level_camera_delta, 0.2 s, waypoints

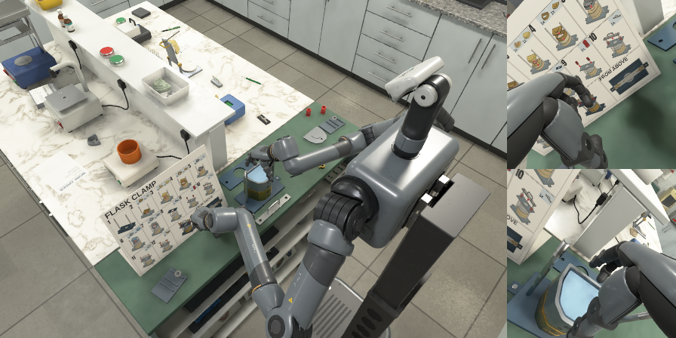R 21 1121 910, 0 100 1, -71 -1 70, 85, tips 17 -9 123, 29 102 124, 6 83 122, -16 90 121. L -158 1145 673, -1 100 0, 70 1 -71, 27, tips 17 -17 108, 27 -76 109, 6 -44 75, -13 -40 67. Base. Camera 2180, 0 78 63, 100 0 0

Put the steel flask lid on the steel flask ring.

R500500500500500500486t500497499i500503499m500461456r504449454 L500500500500500500501t500500500i500500500m500499500r500500500 B500500500
